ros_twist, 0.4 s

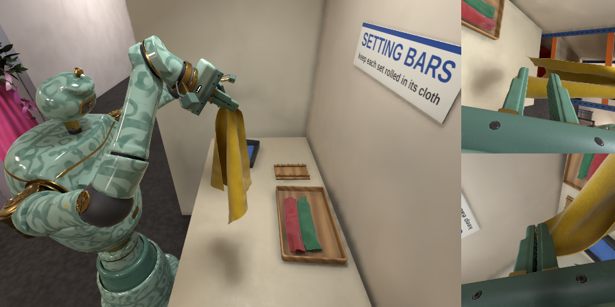R 579 -69 557, 71 33 -62, -58 -22 -79, 2. L 555 147 444, 50 -73 -47, -9 -58 81, 25. Base. Camera 616 -607 786, -8 82 -57, 100 5 -5

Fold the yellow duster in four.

right_twist: {linear: {x: 0.000, y: 0.000, z: 0.000}, angular: {x: 0.00, y: 0.00, z: 0.00}}
right_gripper: {position: 0.000}
left_twist: {linear: {x: -0.032, y: 0.067, z: -0.037}, angular: {x: 0.06, y: -0.36, z: -0.23}}
left_gripper: {position: 0.027}
cmd_vel: {linear: {x: 0.000, y: 0.000}, angular: {z: 0.000}}
